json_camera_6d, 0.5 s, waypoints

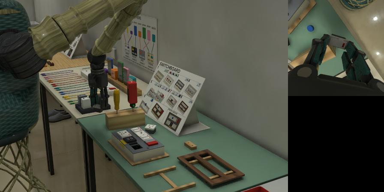R -214 33 1894, 2 94 34, -87 -15 46, 44. Base. Camera 789, -2 -95 -32
{"arm": {"position": [-0.214, 0.033, 1.894], "rotation": [-0.487, 0.307, -0.818, -0.873, -0.150, 0.463], "gripper": 0.044}, "base": [0.000, 0.000, 0.000]}

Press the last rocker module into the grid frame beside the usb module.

{"arm": {"position": [-0.157, 0.058, 1.788], "rotation": [-0.989, 0.066, -0.133, -0.147, -0.326, 0.934], "gripper": 0.034}, "base": [0.000, 0.000, -0.001]}
